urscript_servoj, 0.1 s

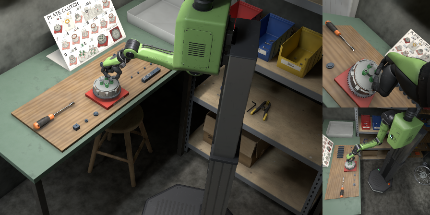R joints -5 10 106 -66 18, 458 -232 968, -1 0 -100, 97 -23 -1, 0, tips 18 35 106, 19 57 108, 7 45 63, -10 42 56. Torso joints 931. Base. Camera -66 1304 2317, 13 -71 -69, -98 -21 4
servoj([-0.0874, 0.1831, 1.8557, -1.1513, 0.3075])
rq_move(254)
set_thumb([0.018, 0.035, 0.106])
set_index([0.019, 0.057, 0.108])
set_middle([0.007, 0.045, 0.063])
set_ring([-0.010, 0.042, 0.056])
set_torso([0.931])
set_base([0.000, 0.000, 0.0000])

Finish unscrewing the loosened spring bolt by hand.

servoj([-0.0884, 0.1845, 1.8652, -1.1579, 0.3073])
rq_move(255)
set_thumb([0.019, 0.039, 0.104])
set_index([0.020, 0.051, 0.105])
set_ring([-0.010, 0.043, 0.056])
set_base([0.000, 0.000, 0.0001])
